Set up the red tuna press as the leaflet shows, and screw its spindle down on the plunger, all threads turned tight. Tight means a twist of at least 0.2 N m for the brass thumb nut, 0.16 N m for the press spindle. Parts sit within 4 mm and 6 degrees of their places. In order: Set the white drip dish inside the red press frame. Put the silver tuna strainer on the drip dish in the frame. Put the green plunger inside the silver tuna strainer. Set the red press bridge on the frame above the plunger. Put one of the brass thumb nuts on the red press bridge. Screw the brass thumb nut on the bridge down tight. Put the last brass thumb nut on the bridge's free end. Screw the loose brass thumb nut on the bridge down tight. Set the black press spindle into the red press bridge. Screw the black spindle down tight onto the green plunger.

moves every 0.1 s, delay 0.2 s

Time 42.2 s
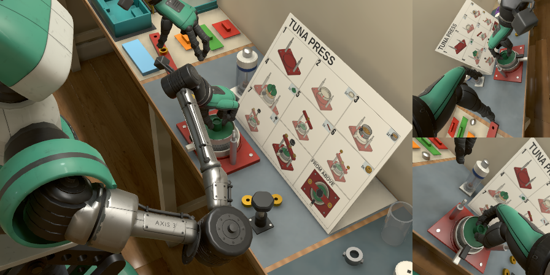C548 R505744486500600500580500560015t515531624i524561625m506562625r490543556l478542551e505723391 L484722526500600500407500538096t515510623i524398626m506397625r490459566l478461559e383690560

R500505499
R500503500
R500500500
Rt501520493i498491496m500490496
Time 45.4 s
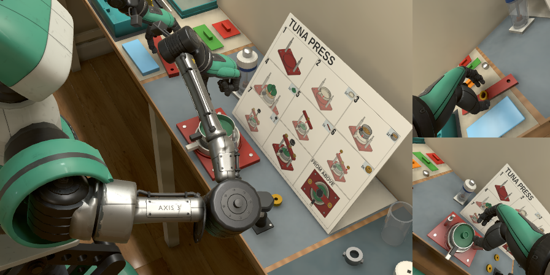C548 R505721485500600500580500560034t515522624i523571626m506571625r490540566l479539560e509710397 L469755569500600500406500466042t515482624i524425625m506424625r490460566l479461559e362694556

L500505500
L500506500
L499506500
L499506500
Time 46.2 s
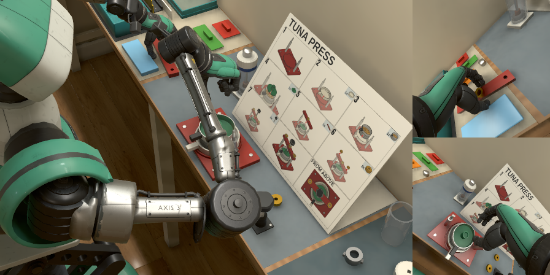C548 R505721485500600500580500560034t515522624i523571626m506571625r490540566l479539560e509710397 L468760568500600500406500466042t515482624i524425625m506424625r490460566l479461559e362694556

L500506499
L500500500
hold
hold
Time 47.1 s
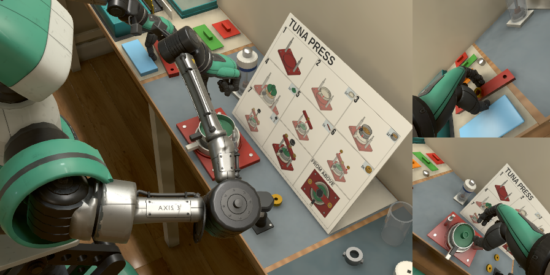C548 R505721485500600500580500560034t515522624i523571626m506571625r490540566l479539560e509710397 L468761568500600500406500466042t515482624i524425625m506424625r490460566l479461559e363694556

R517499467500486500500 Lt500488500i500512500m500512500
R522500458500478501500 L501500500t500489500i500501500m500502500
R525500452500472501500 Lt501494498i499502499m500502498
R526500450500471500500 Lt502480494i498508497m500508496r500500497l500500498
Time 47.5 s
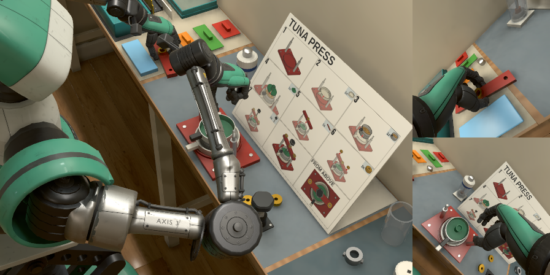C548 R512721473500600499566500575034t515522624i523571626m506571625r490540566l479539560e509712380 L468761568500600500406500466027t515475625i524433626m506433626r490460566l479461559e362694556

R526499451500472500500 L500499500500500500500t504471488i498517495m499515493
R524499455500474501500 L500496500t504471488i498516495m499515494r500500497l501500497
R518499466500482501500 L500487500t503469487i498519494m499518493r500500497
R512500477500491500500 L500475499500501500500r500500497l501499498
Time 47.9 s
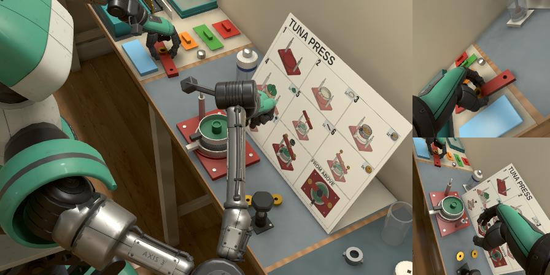C548 R522721452500600500531500595034t515522624i523571626m506571625r490540566l479539560e502711356 L468760568499600500406499466024t515472624i523433625m506433625r490460563l479461557e363694556

R506500488499496500500 L502459496500500500500r500500497l500500498
L504447491r500500497l500500498
R500500499500500500500 L508444481500498500500
L513447471500498500500t503468487m500516493r500499498l500499498
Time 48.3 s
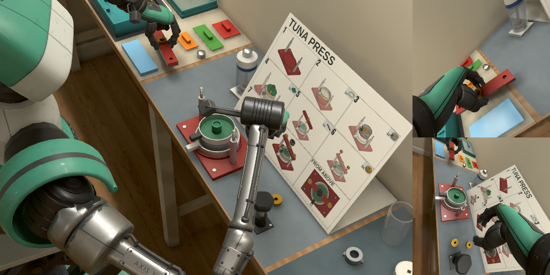C548 R526720446500600500522500598034t515522624i523571626m506571625r490540566l479539560e499710351 L469745566500600500406500465024t515472624i523434625m506434625r490460559l479460554e361693556

L518457459500497500500
L521468451
L524480446500498500500r499499499l500499499e542498509
L525489444500497501500e548497508
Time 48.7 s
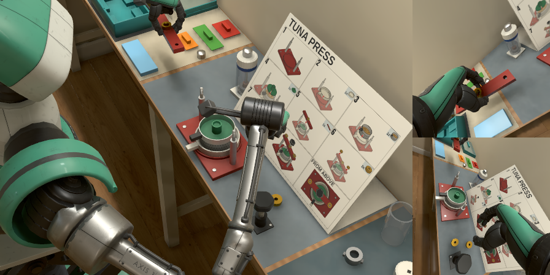C548 R526721446500600500522500597034t515522624i523571626m506571625r490540566l479539560e499710351 L476726550500600500407500462024t515472624i523434625m506433625r490459557l479459552e371692558

L526494443
L526498442499498500500r500499499l500499499
L526499442499498499500
L525499443500498500500
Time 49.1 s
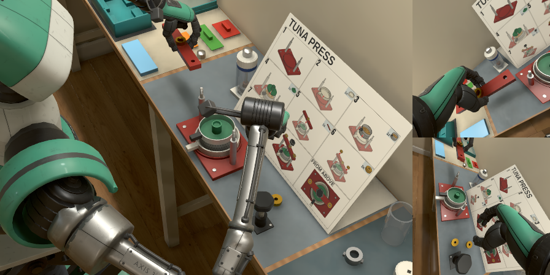C548 R526721446500600500522500597034t515522624i523571626m506571625r490540566l479539560e499710351 L487724526499600500409499459024t515472624i523434625m506433625r490458556l478458551e393692560

L525499443500498500500e561493483
L525500443500498500500
L524501445500498500500
L521502449500498500500
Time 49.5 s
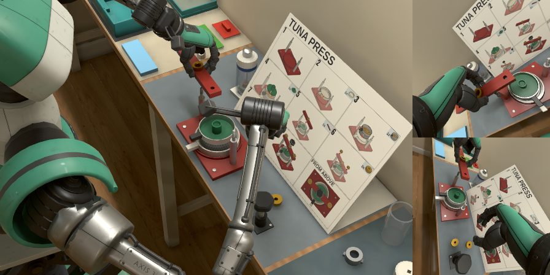C548 R526721446500600500522500597034t515522624i523571626m506571625r490540566l479539560e499710351 L498724502500600500410500456024t515472624i523434625m506433625r490458556l478458551e419690553

L517503460
L511504473
L505503487
hold
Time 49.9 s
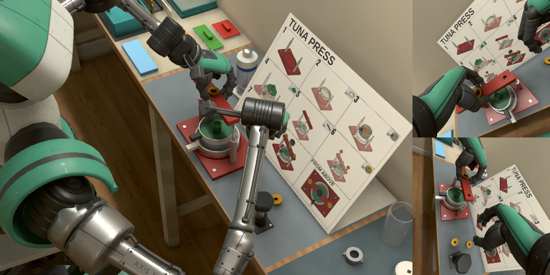C548 R526721446500600500522500597034t515522624i523571626m506571625r490540566l479539560e499710351 L506725484499600500411499454024t515472624i523434625m506433625r490458556l478458551e436690543

hold
hold
L501503499501499500500e502496498
L502506499502499500500
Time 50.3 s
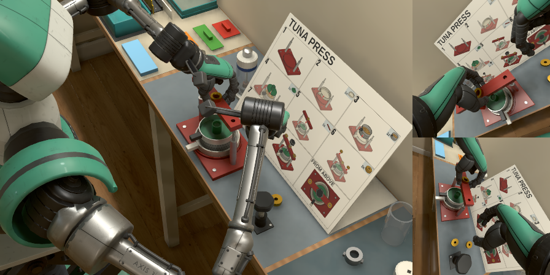C548 R526721446500600500522500597034t515522624i523571626m506571625r490540566l479539560e499710351 L506726483500600500411500454024t515472624i523434625m506433625r490458556l478458551e437690542

L501504499
L500501500501500500500
hold
hold
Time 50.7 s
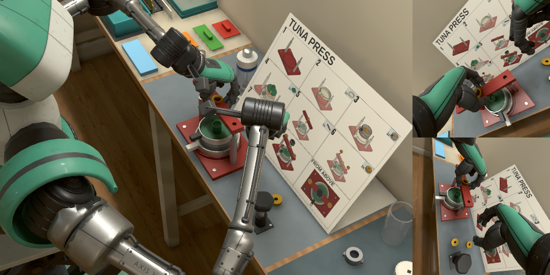C548 R526721446500600500522500597034t515522624i523571626m506571625r490540566l479539560e499710351 L507728483500600502412500453024t515472624i523434625m506433625r490458556l478458551e437690541

hold
L500501500500500501500
L500503500
L499505500
L499505500
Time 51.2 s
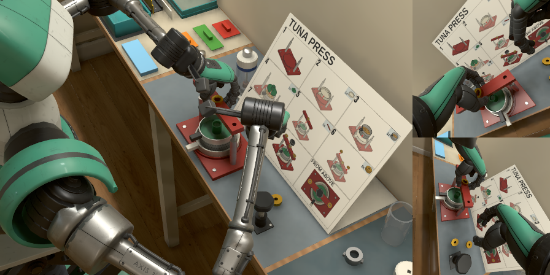C548 R526721446500600500522500597034t515522624i523571626m506571625r490540566l479539560e499710351 L507729483499600502412500453024t515472624i523434625m506433625r490458556l478458551e438690541

L499505500
L500505500
L500505500
L500504500
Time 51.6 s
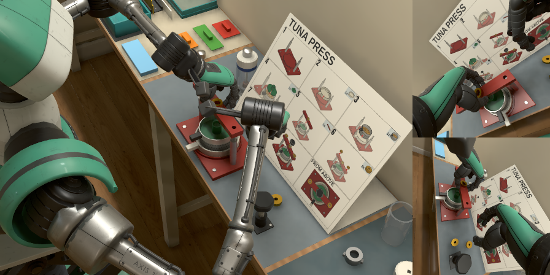C548 R526721446500600500522500597034t515522624i523571626m506571625r490540566l479539560e499710351 L507731483499600502412500453024t515472624i523434625m506433625r490458556l478458551e437691541

L499504499
L499505499
L500505500
L500505500
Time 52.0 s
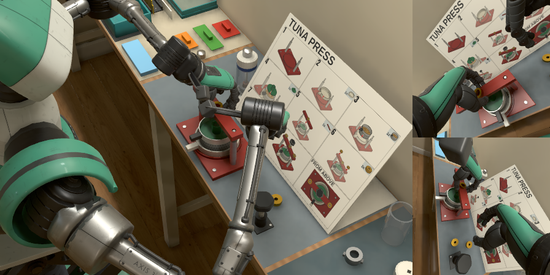C548 R526721446500600500522500597034t515522624i523571626m506571625r490540566l479539560e499710351 L507734483499600502412500453024t515472624i523434625m506433625r490458556l478458551e437692541

L500505500
L499504500
L499504500
L500505500
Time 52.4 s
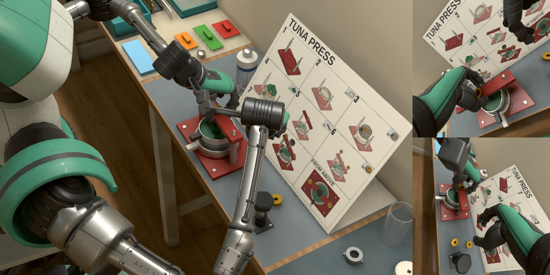C548 R526721446500600500522500597034t515522624i523571626m506571625r490540566l479539560e499710351 L507736483499600502412500453024t515472624i523434625m506433625r490458556l478458551e437694541

L500505500
hold
L499503500
hold
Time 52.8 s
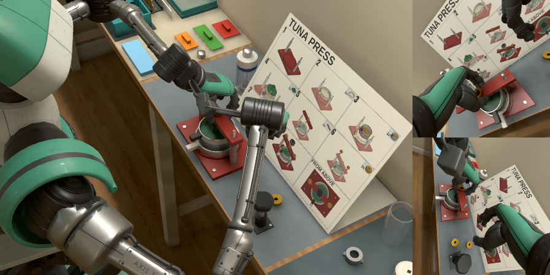C548 R526721446500600500522500597034t515522624i523571626m506571625r490540566l479539560e499710351 L507738483499600502412500453024t515472624i523434625m506434625r490458556l478458551e437694541

L500499500
hold
hold
Lt502468487i499517495m499516494r500499500
hold
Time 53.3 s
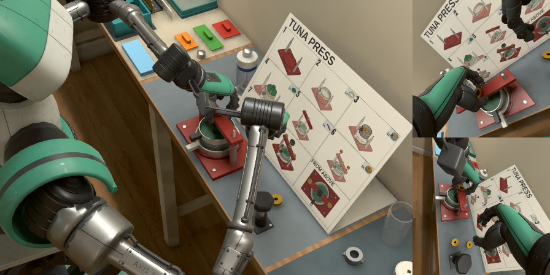C548 R526721446500600500522500597034t515522624i523571626m506571625r490540566l479539560e499710351 L507738483499600502412500453024t515472624i523434625m506434625r490458556l478458551e437694541

hold
R505500491 Lt502475491i498513496m499512495
R509500482 Lt500491498i499504499m500504499
R510499479 Lt500501500i500499500m500499500
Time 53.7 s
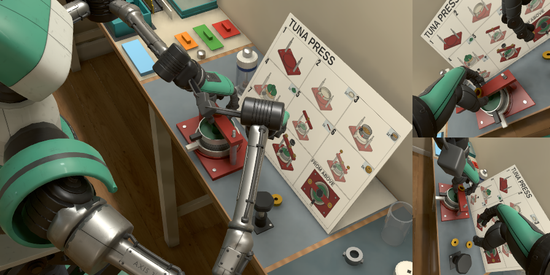C548 R526721446500600500522500597034t515522624i523571626m506571625r490540566l479539560e498710350 L507738483499600502412500453024t515473624i525434625m506433625r490457556l478458551e437694541

R510499481 L500498500t500501500i500499500m500499500
R506500488 L500489500t500501500i500498500m500498500
L500479499500503500500t500501500i500498500m500498500
L503475495500517501500t500505500i500495500m500495500r500501501l500501501
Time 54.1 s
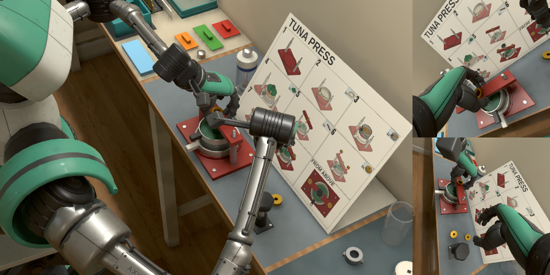C548 R530721437500600500523500597034t515522624i523571626m506571625r490540566l479539560e495708344 L507737483499600502412500453028t515475624i525432626m506432626r490457556l478458551e437694541

L505476491500534501500t500507500i500494500m500494500r500500503l501502504
L507480489499544500500i499495500r500501504l500501503
L508485487498548500500r500501503l501502505e488502509
L509490486498547500500r500503504l500500503e495504504
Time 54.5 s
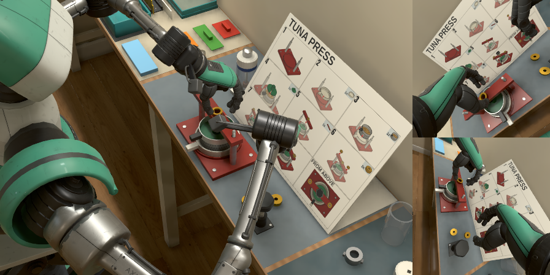C548 R530721437500600500522500597034t515522624i523571626m506571625r490540566l479539560e495708344 L508727480498600503401499485039t514480624i525426626m506426626r490458558l478459553e434692544

L510492485499544499500r500502504l500500503e503506498
L510495485499534499500t501500500l500500502e509507493
L509496487499523499500r500500502e510504491
L505498492499512500500r500500502
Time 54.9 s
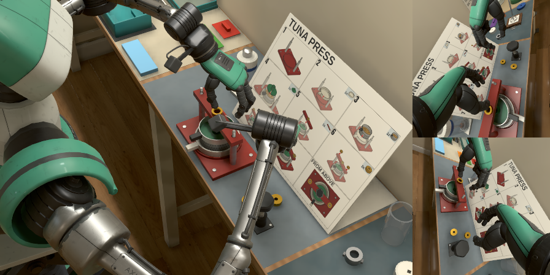C548 R530721437500600500523500597034t515522624i523571626m506571625r490540566l479539560e495708344 L512723474499600502413499549042t514482624i524425626m506425626r490460563l478460557e435693544

Ll501500501
hold
Ll500501501
hold
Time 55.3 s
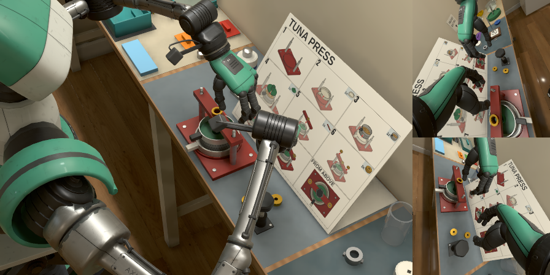C548 R530721437500600500522500597034t515522624i523571626m506571625r490540566l479539560e495707344 L514722471499600501421499562042t515482624i524425626m506425626r490460565l479460559e436694542

hold
B500497500
R500499500 B500488500
Ll501500500 B500474500
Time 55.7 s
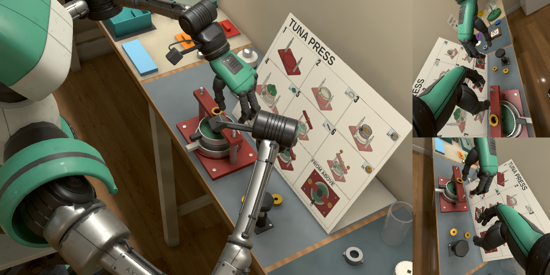C548 R530721437500600500523500597034t515522624i523571626m506571625r490540566l479539560e495707344 L514722471500600500421499561042t515482624i524425626m506425626r490460566l478461560e436694542

B501462500
B501454500
B501450499
B500450499
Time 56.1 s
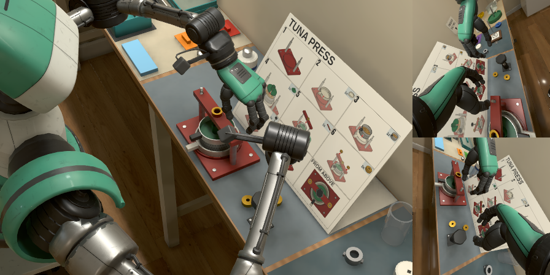C548 R537721424500600500523500597034t515522624i523571626m506571625r490540566l479539560e502707331 L521722458500600500421499561042t515482624i524425626m506425626r490460566l479461560e443694529

B500454500
B500462500
B501474500
B501487500
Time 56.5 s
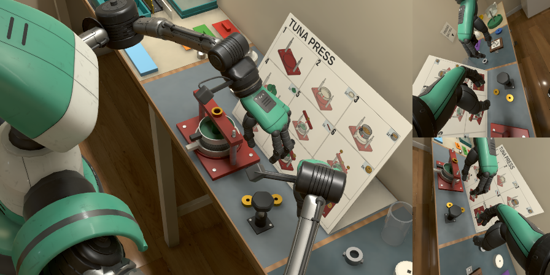C548 R547721406500600500523500597034t515522624i523571626m506571625r490540566l479539560e511707314 L531722440499600501421499561042t515482624i524425626m506425626r490460566l479461560e453694512

hold
hold
hold
hold
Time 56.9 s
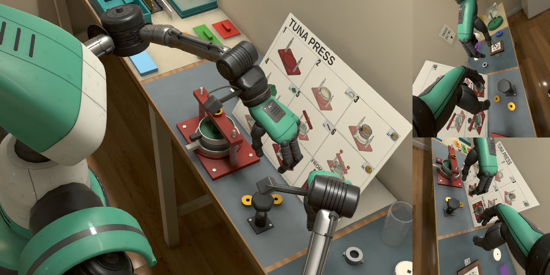C548 R548721404500600500523500597034t515522624i523571626m506571625r490540566l479539560e513707311 L532722438499600501421499561042t515482624i524425626m506425626r490460566l479461560e454694509

hold
hold
hold
hold
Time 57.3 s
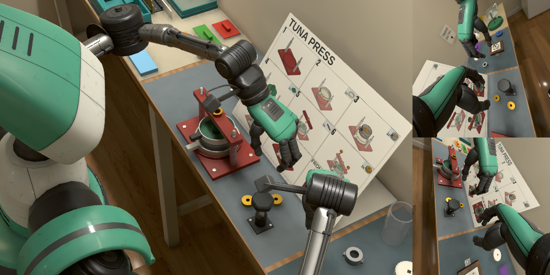C548 R548721403500600500523500597034t515522624i523571626m506571625r490540566l479539560e513707311 L532722437499600501421499561042t515482624i524425626m506425626r490460566l479461560e454694509

L501510501t500502500i500498500m500498500
L504522502
L506537503
L508546505
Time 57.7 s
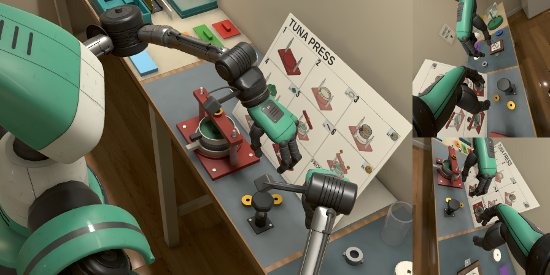C548 R548721403500600500523500597034t515522624i523571626m506571625r490540566l479539560e513707311 L533727438499600501421499561045t515483624i524423626m506423626r490460566l479461560e454696509

L508551505
L508549505499500499500e497520499
L506539503
L504526503
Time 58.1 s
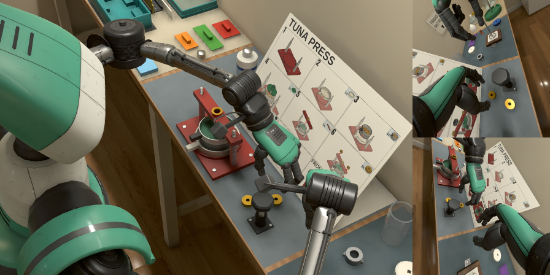C548 R548721404500600500523500597034t515522624i523571626m506571625r490540566l479539560e513707311 L536747440499600500421499562046t515484624i524423626m506423626r490460566l479461560e453706508

L502513501
hold
hold
hold
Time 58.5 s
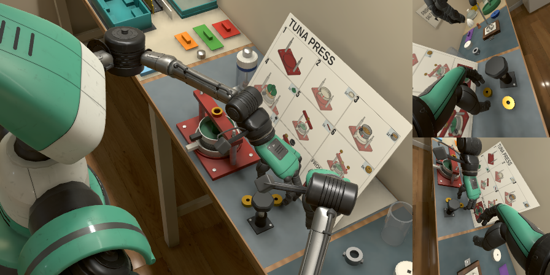C548 R548721403500600500523500597034t515522624i523571626m506571625r490540566l479539560e513708311 L537755441500600500421500561046t515484624i524423626m506423626r490460566l479461560e452709508

L500501500
L500503499
L500505498500501500500
L500505498
L500505499
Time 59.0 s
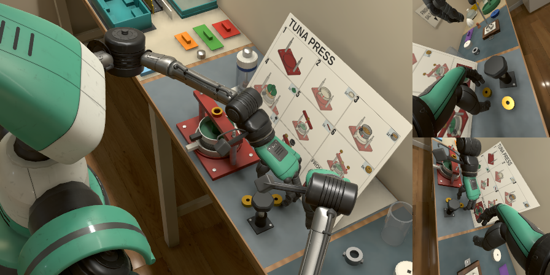C548 R548721403500600500523500597034t515522624i523571626m506571625r490540566l479539560e513708311 L537756440500600500421500562046t515484624i524423626m506423626r490460566l479461560e453709508

L500505499
L500505500
L500505500
L500506500
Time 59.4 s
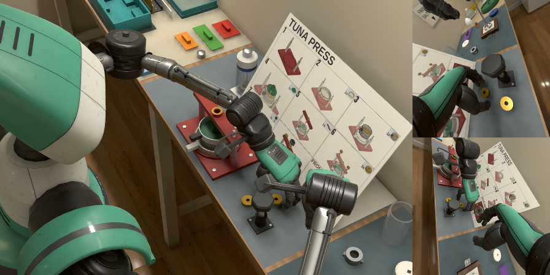C548 R548721403500600500523500597034t515522624i523571626m506571625r490540566l479539560e513708311 L537758440500600500422500562046t515484624i524423626m506423626r490460566l479461560e453710507

L499506500
L499505500
L500505500
L500500500
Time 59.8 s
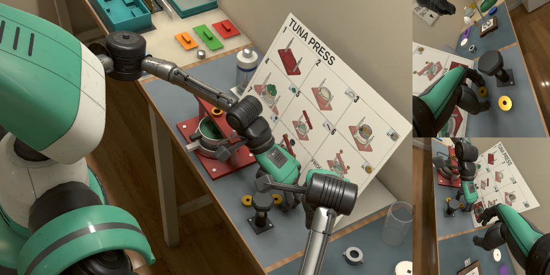C548 R548721403500600500523500597034t515522624i523571626m506571625r490540566l479539560e513708311 L537761440500600500422500562046t515484624i524423626m506423626r490460566l479461560e452712507

hold
hold
hold
hold
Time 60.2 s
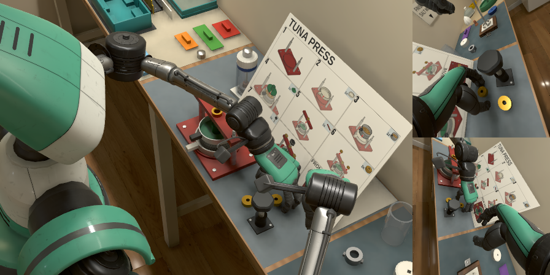C548 R548721403500600500523500597034t515522624i523571626m506571625r490540566l479539560e513708311 L537761440500600500422500562046t515484624i524423626m506423626r490460566l479461560e452712507

Lt500499501
Lt500498501i500501500m500501500
L500500499t500493500i500507500m500507500
Lt500488500i500512500m500512500
L500500500500499500500t500487500i500513500m500512500
Lt500488500i500506500m500506500
Lt500494499i500505499m500505499
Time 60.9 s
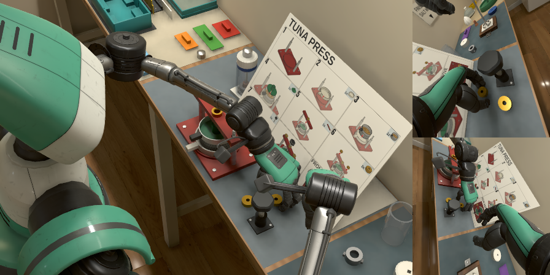C548 R548721403500600500523500597034t515522624i523571626m506571625r490540566l479539560e513708311 L537761440500600500421500562026t515475625i524434626m506434626r490460566l479461560e453712507

Lt500491497i499505499m500505498r500499500
Lt502479492i498511496m500511495r500499498l500500498
L500499500t503470488i498514495m499514493r500500497
L500491500500501500500i498514495m499514494r500500497l501500497
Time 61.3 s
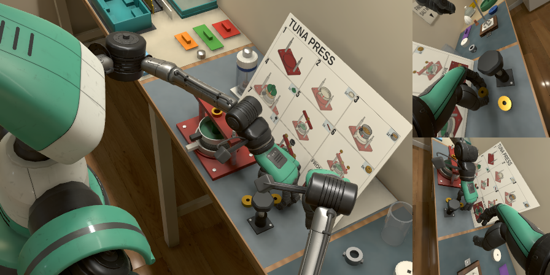C548 R548721403500600500523500597034t515522624i523571626m506571625r490540566l479539560e513708311 L537761440500600500421500561020t515472624i524437625m506436625r490460565l479461559e452712507

L500479500t503470487i498516494m500515493r500500497
L498469501500488500500t503470488r500500497l501499497
L496463503500471500500t503472489i497515495m500515494r500500497
L495463504500458500500t503473489i496514495m499514494r500500497l500500498
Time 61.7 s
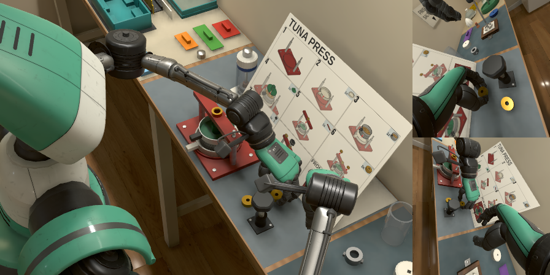C548 R548721403500600500523500597034t515522624i523571626m506571625r490540566l479539560e513708311 L537753440500600500418500557018t515470624i525438625m507436625r490460561l479461556e453709508

L494467506500452500500t502474491i497513496m499513495r500499497l500500498
L493472508500450500500t502476492i498512496m499512495l500500498e514483491
L492475510500450500500t502478492l500499498e518483486
L491478512501449500500t502479493i498511496m500511495r499499499e520486482
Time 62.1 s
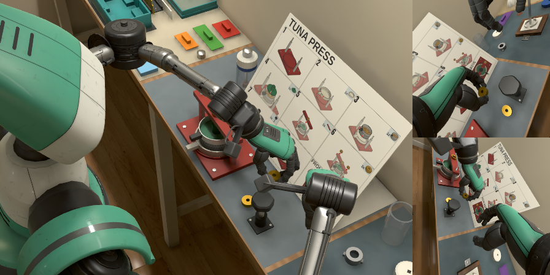C548 R548721403500600500523500597034t515522624i523571626m506571625r490540566l479539560e513708311 L535739443500600499400500494019t515471624i524437625m506436625r491459558l479460553e455702507

L489480514501449501500t502480493r499499499l500499499e521485479
L486483516500449501500t502479493l500499499e518471481
L484486517500450501500t502477492i498512496m499512495r500499499e512457485
L483488520501450501500t502475491i498513496e509452483
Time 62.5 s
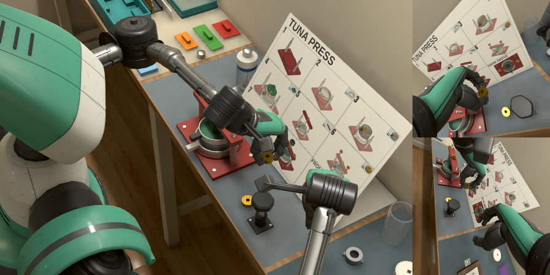C548 R548721403500600500523500597034t515522624i523571626m506571625r490540566l479539560e513708311 L530731449500600499431500428019t515471624i524438625m506436625r490458557l478459551e463693500

L482490522501449501500r500499499e503452485
L481492524500450501500e499454486
Re500500500 L480494525500452501500e495460489
L481496524500462501500e492472496
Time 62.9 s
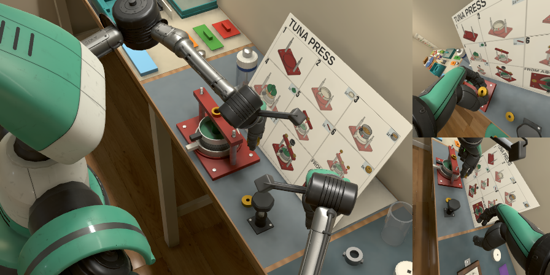C548 R548721403500600500523500597034t515522624i523571626m506571625r490540566l479539560e513708311 L523727458501600500497500400019t515471624i525438625m505436625r490457556l478459551e464674494

L482499521500476501500e490482503
L488500515499488501500t503477492i497512496e492489504
L495500507500495501500e496495502
L499500501500499501500e500500500
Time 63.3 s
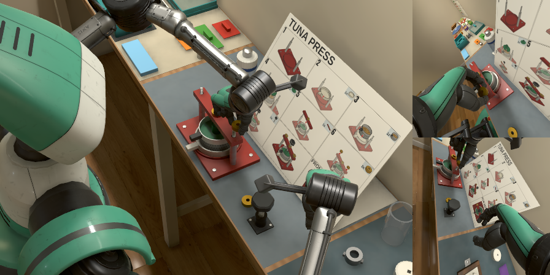C548 R548721404500600500523500597034t515522624i523571626m506571625r490540566l479539560e513708311 L516726466501600500536500407019t515471624i524438625m505436625r490457556l478459551e460665495

Le500500500
hold
hold
hold
